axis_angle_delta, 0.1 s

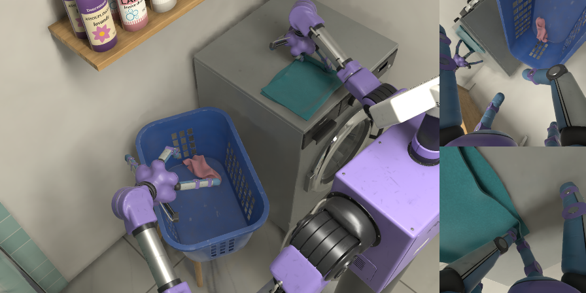R 713 -437 889, 12 -22 -97, 32 -91 25, 0, tips 0 -1 179, 121 0 175, 0 13 182, -115 0 177. L 581 270 999, 41 -71 -57, -29 49 -82, 59, tips 0 39 179, 144 0 160, 0 -39 179, -144 0 160. Camera -157 645 2226, 47 -35 -81, -65 -76 -5

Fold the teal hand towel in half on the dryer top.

right position: 0.2 -1.5 -0.2; rotation: 0.90 0.18 -0.39 0.2; thumb: 0.0 3.3 -2.3; index: 0.0 0.0 0.0; middle: 0.1 -4.9 -4.2; ring: 0.0 0.0 0.1
left position: 0.0 0.0 0.0; gripper: 5.9; index: 0.3 0.0 -0.3; middle: 0.0 0.0 0.0; ring: -0.3 0.0 -0.3
